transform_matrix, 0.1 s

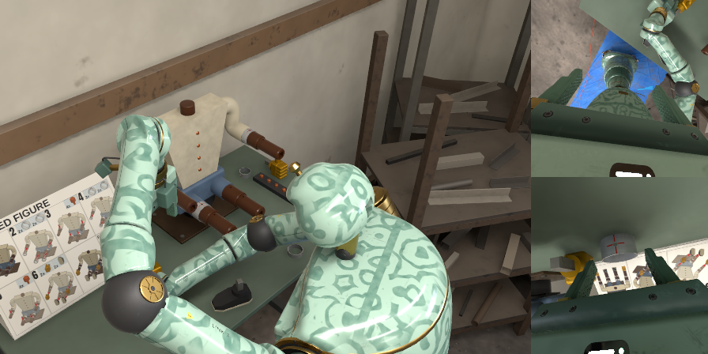R 633 -92 40, 68 -31 -66, 41 91 -1, 76. L 403 83 512, 0 0 -100, 0 -100 0, 110. Base. Camera -102 740 1268, 31 -73 -61, -91 -41 2
right matrix: -0.602 0.410 0.685 0.633 0.264 0.912 -0.314 -0.092 -0.753 -0.008 -0.658 0.040; gripper: 0.076
left matrix: 1.000 0.001 -0.001 0.403 0.001 -1.000 0.000 0.083 -0.001 0.000 -1.000 0.512; gripper: 0.110
base: 0.000 0.000 0.000

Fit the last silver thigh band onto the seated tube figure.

right matrix: -0.603 0.405 0.687 0.644 0.261 0.914 -0.309 -0.096 -0.754 -0.007 -0.657 0.025
